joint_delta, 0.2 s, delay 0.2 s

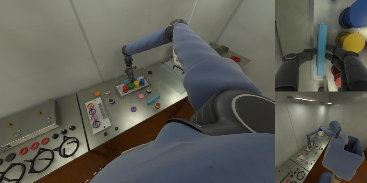R joints 89 37 -122 75 -59 7 -48, 858 -379 73, -2 -1 -100, -100 2 2, 23, tips 0 -23 176, 15 22 178, -15 22 178. Torso joints 929. Base. Head -30 52. Camera 124 -46 887, 53 -31 -79, -50 -86 0

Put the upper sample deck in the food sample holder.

R502501500503499499501508t500495500i500504500m500504500 B500500500 E501500
